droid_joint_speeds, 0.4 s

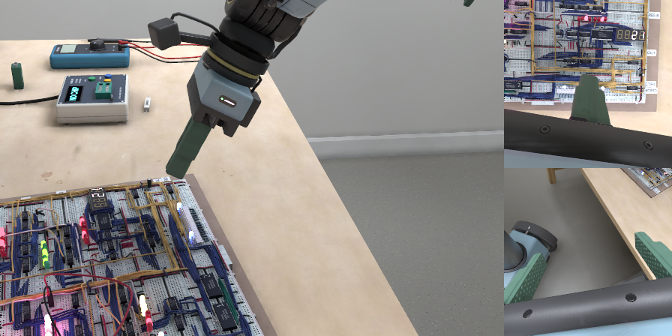R joints 60 32 -43 95 107 -87 111, 444 -65 233, -19 76 -62, 85 44 29, 110. L joints -58 128 29 94 -103 53 89, 518 473 95, 31 35 -89, 70 -72 -4, 0. Torso joints 210. Camera 99 929 414, 51 -73 -46, -81 -58 3

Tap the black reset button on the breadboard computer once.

[0.00, 0.00, 0.00, 0.00, 0.00, 0.00, 0.00, 0.00, -0.20, 0.16, 0.04, -0.26, 0.17, 0.03, 0.03, 1.00, 0.000]
